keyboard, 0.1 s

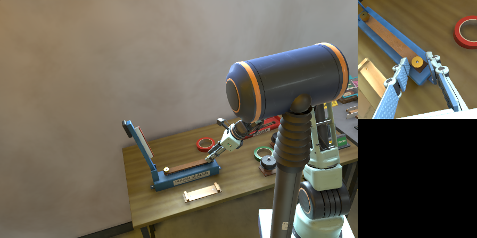R 33 864 936, -60 77 22, 35 0 94, 37. Base. Camera 965, -8 57 82, 99 13 0

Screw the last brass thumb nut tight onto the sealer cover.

> d1 r4
